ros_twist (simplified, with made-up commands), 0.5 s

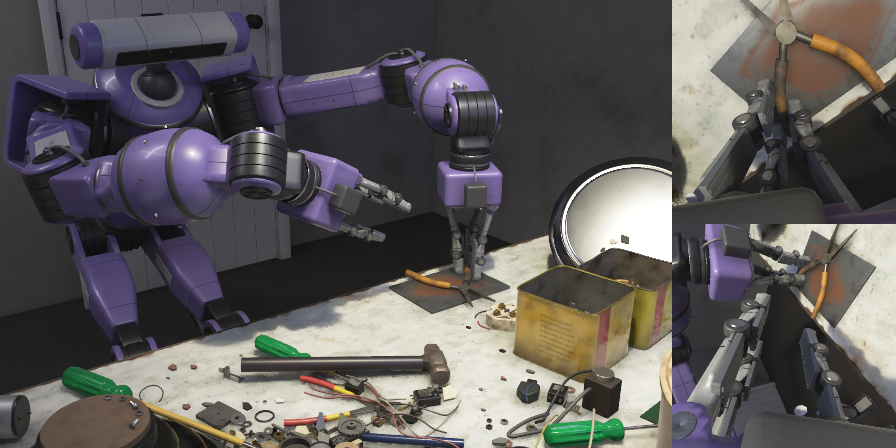R 758 119 145, -17 85 -50, 9 -49 -87, 40. L 753 301 26, 0 0 -100, -50 -87 0, 9. Camera 1598 -475 505, -80 50 -34, 53 85 -2

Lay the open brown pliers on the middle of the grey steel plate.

right_twist: {linear: {x: 0.000, y: 0.001, z: 0.000}, angular: {x: 0.00, y: 0.00, z: 0.00}}
right_gripper: {position: 0.040}
left_twist: {linear: {x: 0.000, y: 0.001, z: -0.001}, angular: {x: 0.00, y: 0.00, z: 0.00}}
left_gripper: {position: 0.034}
